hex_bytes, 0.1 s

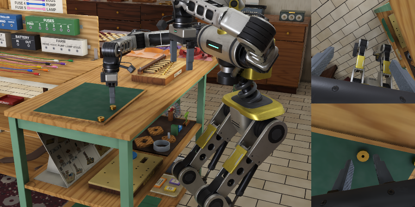R -176 554 1532, 0 100 0, 9 0 -100, 39. L 88 331 1282, 0 100 0, -38 0 92, 110. Base. Camera 1371, 0 35 94, 100 -1 0

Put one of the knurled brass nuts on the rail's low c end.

800801851800800800A4B800800800800800800000800800800
